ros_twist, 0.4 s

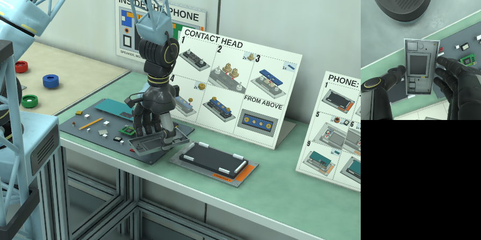R 517 -255 74, 2 2 -100, 72 69 3, 74, tips 0 -50 176, 30 47 178, 0 47 178, -30 46 178. Camera -920 -647 975, 85 19 -49, 24 -97 3

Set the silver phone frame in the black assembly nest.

twist: {linear: {x: 0.005, y: -0.226, z: -0.002}, angular: {x: 0.00, y: 0.00, z: -1.28}}
gripper: {position: 0.059}
thumb: {thumb_x: 0.000, thumb_y: 0.000, thumb_z: 0.000}
index: {index_x: 0.000, index_y: 0.000, index_z: 0.000}
middle: {middle_x: 0.000, middle_y: 0.000, middle_z: 0.000}
ring: {ring_x: 0.000, ring_y: 0.000, ring_z: 0.000}
